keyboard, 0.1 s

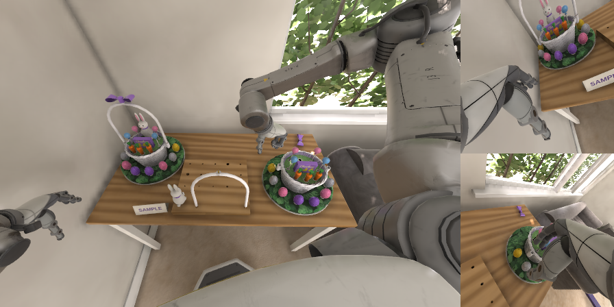R 151 453 428, -2 100 0, 91 2 42, 60, tips 12 13 134, 26 88 135, 7 89 136, -10 44 71. L -541 535 185, 0 100 0, 30 0 -96, 104, tips 9 10 133, 25 -112 135, 6 -113 135, -11 -113 131. Base. Head -17 49. Camera 720, 0 75 66, 100 0 0

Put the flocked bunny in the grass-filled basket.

R> a22 r3 s2 q7
